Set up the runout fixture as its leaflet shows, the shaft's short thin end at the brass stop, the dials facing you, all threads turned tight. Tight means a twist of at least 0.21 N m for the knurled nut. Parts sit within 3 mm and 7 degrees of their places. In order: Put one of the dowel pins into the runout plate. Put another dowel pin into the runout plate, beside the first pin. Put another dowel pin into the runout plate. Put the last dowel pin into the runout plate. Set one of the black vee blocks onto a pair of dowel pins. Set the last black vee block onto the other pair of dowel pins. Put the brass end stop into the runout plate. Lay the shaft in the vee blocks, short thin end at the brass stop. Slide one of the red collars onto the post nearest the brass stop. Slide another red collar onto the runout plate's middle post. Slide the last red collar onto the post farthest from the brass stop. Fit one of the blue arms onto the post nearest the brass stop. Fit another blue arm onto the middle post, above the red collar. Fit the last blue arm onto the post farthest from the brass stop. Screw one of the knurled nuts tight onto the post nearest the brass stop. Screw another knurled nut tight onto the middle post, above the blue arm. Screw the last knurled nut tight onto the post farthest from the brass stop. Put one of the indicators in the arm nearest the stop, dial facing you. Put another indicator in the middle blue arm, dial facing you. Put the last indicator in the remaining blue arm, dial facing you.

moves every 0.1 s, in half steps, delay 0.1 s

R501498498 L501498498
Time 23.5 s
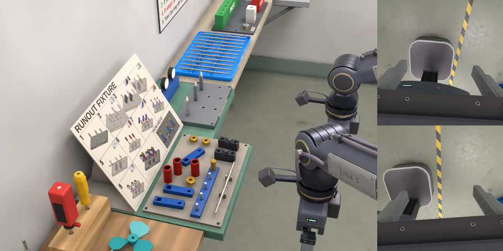C536 R579690473500600500528500596110e642596442 L549682404500600500528500596110e577598335

B501498500
B504494500
B507487500
B511480500
L502500501 B515474500
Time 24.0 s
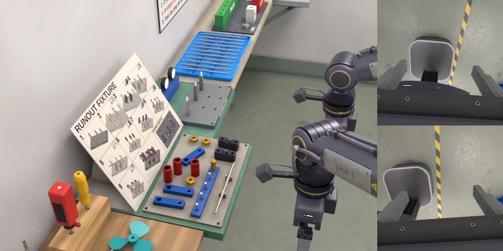C536 R578689477500600500528500596110e641596445 L548682407500600500528500596110e576598338

R502500501 B519468500
B522463500
B524457500
B527452500
B530448500
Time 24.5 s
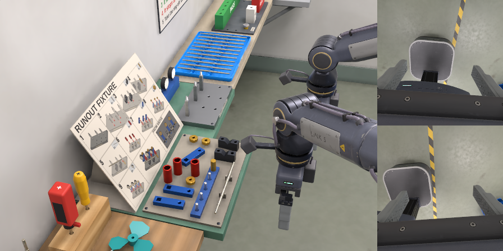C536 R572690499500600500528500596110e636596466 L543682430500600500528500596110e571598358

B532444500
B533442501
B535440501
B535439500
B536437500
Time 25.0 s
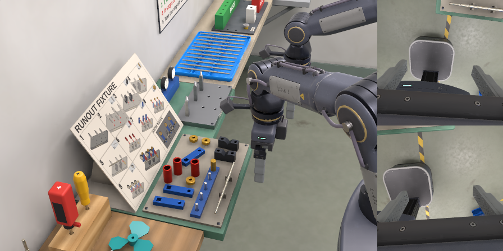C536 R564690534500600500528500596110e628596499 L535682464500600500528500596110e563598392

B536437500
B535438500
B535439500
B533442500
B532445500
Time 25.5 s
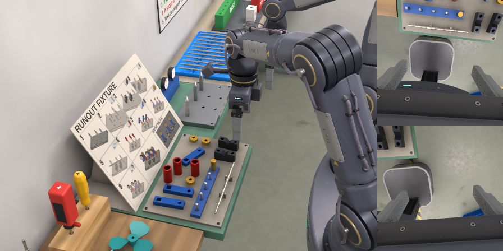C536 R555690572500600500528500596110e619596537 L526682502500600499528500596110e554598430

B531447501
B528452500
B525456500
B522462500
B519467500
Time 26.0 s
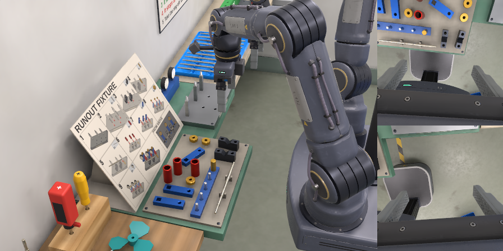C536 R547690601500600500528500596110e612596568 L518682532500600499528500596110e547598461

B516472500
B512478500
B508485500
B505492500
hold
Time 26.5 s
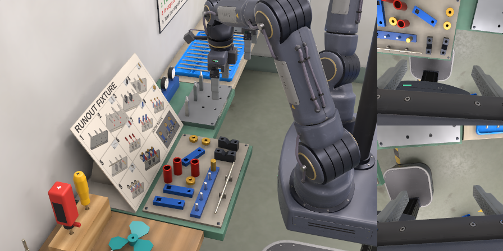C536 R544690615500600500528500596110e608596583 L515682545500600500528500596110e543598476

hold
hold
hold
R500486496 L502498488
R498476489500500500460 L503496469500498500500
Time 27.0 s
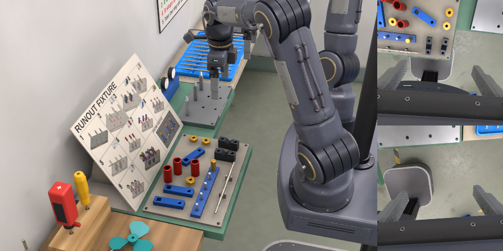C536 R544690615500600500528500596110e608596584 L515682545500600500528500596110e543598477

R494478472500500500460 L505492444500494500500
R487492456500500500460 L504490422500492500500
R480506434 L507488406500490500500
R474518417 L508486398500490500500
R470524407 L507486393500490500500
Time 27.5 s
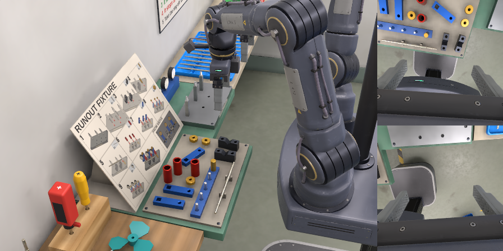C536 R540687603500600500528500596110e609596583 L516680527500600500522500598110e547595463

R466526399 L508488391500490500500
R467526397500502500460 L509488394498490499500
R466528394499502502460 L508486391498490499500
R466526399499500502460 L506488395500490500500
R466526399500500500460 L508488396500490500500
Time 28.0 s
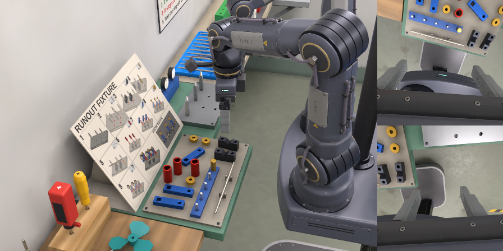C536 R530695576500600500529500596059e599597589 L517677498500600500513500599110e558595439

R465526396 L508486396498490499500
R467526397 L508486396498488499500
R467528397497502501500 L507486393497488501500
R466526399 L507488393498490499500
R466526399e407526468 L506488395498490499500
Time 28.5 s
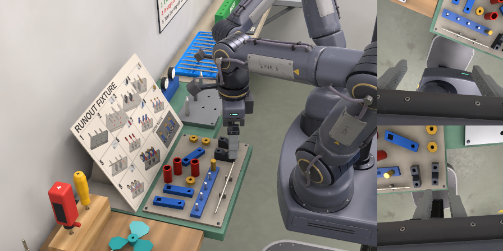C536 R521702552501600500529500596026e575602589 L518674473500600501503499600110e575601420

R466526399 L508486396498490499500e556532462
R466526399 L508486396497490501500
R466528399 L506486395497490501500
R469530404 L506486395498490499500
R471536414499502502500 L508486398500490500500
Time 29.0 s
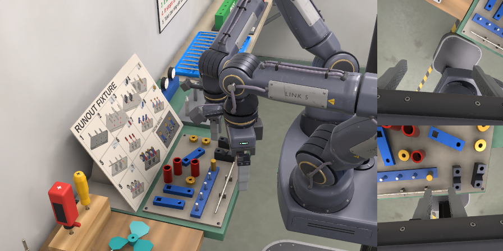C536 R510710521501600500530500595026e551609576 L519671441500600500493500600110e590609410

R479552434 L507486404498490499500e529518492
R487564456 L507488417498490499500
R493556480 L504490441
R500536496 L503492465497496501500
R502518501 L503494482
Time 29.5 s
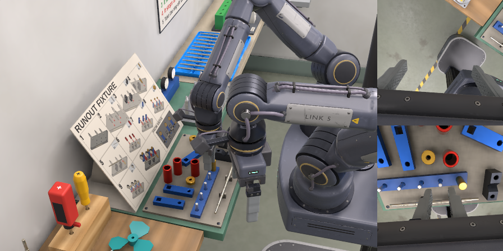C536 R505724508500600500531500595026e538618562 L520668420501600501486499599110e597613409

hold
hold
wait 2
L503498503
R503498503 L505496504
hold
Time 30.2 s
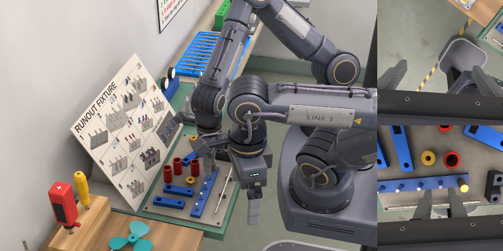C536 R505726508500600500531500595026e537619561 L520668418500600500485500599110e598613409

L503498503
R504498501
Re496504505
hold
hold
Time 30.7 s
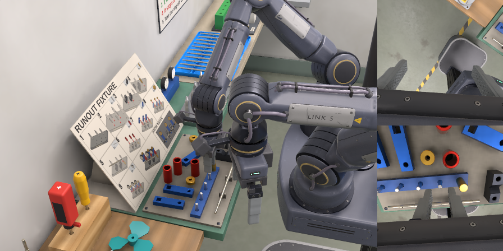C536 R506726508500600500530500595026e537619562 L521668419500600500485500599110e598613409

R499510502
R497520503
R499530504
R501536503
R502532501
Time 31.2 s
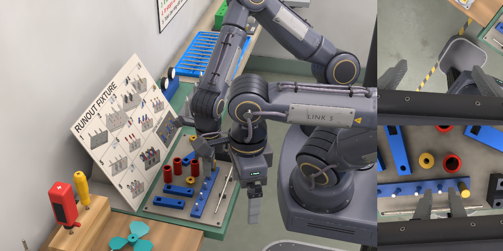C536 R505731508500600500530500595026e535621561 L521668419500600500485500599110e598613409

R502520501
R502510501
hold
hold
R502498501500500500474
hold
